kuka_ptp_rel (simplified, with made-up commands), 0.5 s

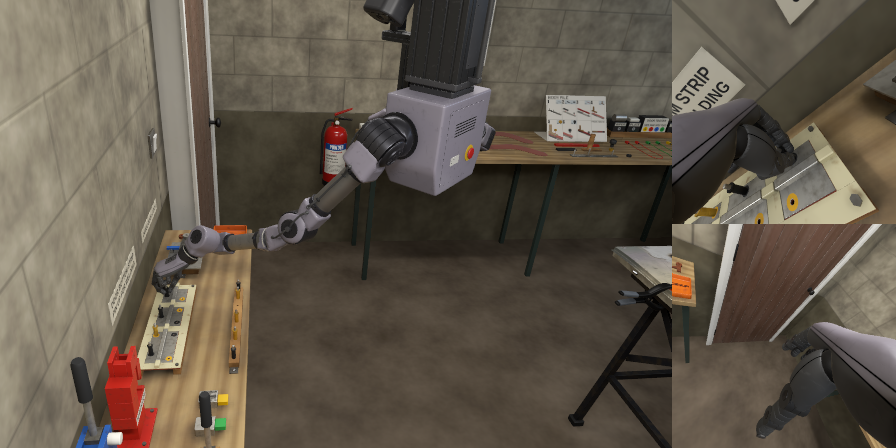R joints 2 62 133 47 -81 37, 455 -395 1216, 0 0 -100, 100 0 0, 96, tips 15 -12 123, 26 105 124, 5 106 125, -16 106 122, -40 102 103. L joints 29 16 39 -24 -39 55, 590 530 899, 4 12 -99, -70 -70 -11, 0, tips 16 -39 123, 21 -53 124, 5 -56 125, -12 -43 56, -28 -40 50. Torso joints 793. Base. Camera -654 1324 1892, 53 -71 -46, -78 -62 5

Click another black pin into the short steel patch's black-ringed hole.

R: PTP_REL {A1 -0.31, A2 0.62, A3 0.07, A4 0.20, A5 0.47, A6 0.36}
L: PTP_REL {A1 -0.35, A2 -0.17, A3 -0.98, A4 -1.06, A5 1.29, A6 1.16}
L: GRIP(0.0)
L: SET_thumb({thumb_x 1.6, thumb_y -2.0, thumb_z -1.7})
L: SET_index({index_x 0.0, index_y 3.0, index_z -2.0})
L: SET_middle({middle_x 0.0, middle_y -2.4, middle_z 3.1})
